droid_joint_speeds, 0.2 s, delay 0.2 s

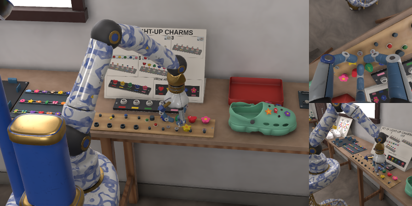R joints 23 32 -21 105 16 46 -82, 413 -280 41, 0 2 -100, 86 51 1, 17, tips 0 -17 133, 14 8 132, -14 8 133. Torso joints 451. Base. Camera -1129 -495 1236, 80 15 -58, 16 -99 -4

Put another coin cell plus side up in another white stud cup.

[0.01, 0.02, 0.01, 0.02, 0.01, -0.03, -0.01, 0.87, 0.000, 0.000, 0.000, 0.000, 0.000, 0.000, 0.000, 0.000, 0.000, 0.000, 0.000, 0.000, 0.00]
